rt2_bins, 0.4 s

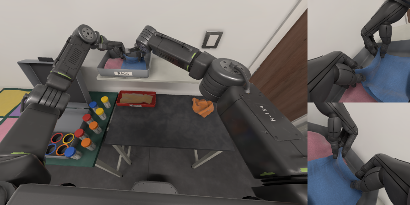R 697 119 381, 22 12 -97, 91 34 25, 2, tips 14 29 106, 17 43 106, 5 43 107, -11 38 102, -24 50 91. L 699 198 379, 7 -33 -94, -82 52 -25, 0, tips 16 -38 105, 23 -48 107, 3 -40 105, -11 -38 102, -23 -40 92. Base. Camera 132 6 710, 63 4 -78, 6 -100 0

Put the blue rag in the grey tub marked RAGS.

0 144 128 116 128 128 128 255 128 128 128 128 128 128 128 128 128 128 128 128 128 128 128 143 128 117 128 128 128 255 128 128 128 128 128 128 128 128 128 128 128 128 128 128 128 128 128 128
